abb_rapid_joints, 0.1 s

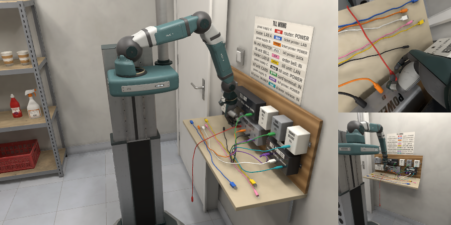R joints -94 68 91 7 -100, 61 537 961, 57 33 -75, -79 -5 -62, 10, tips 18 29 106, 17 65 108, 6 44 74. Torso joints 936. Base. Camera 1279 -109 1664, -89 20 -41, 23 97 -3
MoveAbsJ [-93.7,68.4,90.8,7.3,-100.0], vmax, fine, tool0;
g_MoveTo 9.9;
Set_thumb [17.8,29.4,106.4];
Set_index [17.5,65.1,107.7];
Set_middle [6.5,43.6,74.0];
Set_torso [936.2];
Set_base [0.0,0.0,0.0];

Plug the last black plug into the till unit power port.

MoveAbsJ [-94.7,66.6,94.2,4.4,-93.6], vmax, fine, tool0;
g_MoveTo 9.6;
Set_thumb [17.8,29.5,106.4];
Set_index [17.4,64.8,107.6];
Set_middle [6.5,43.8,73.9];
Set_base [-0.1,0.0,0.0];
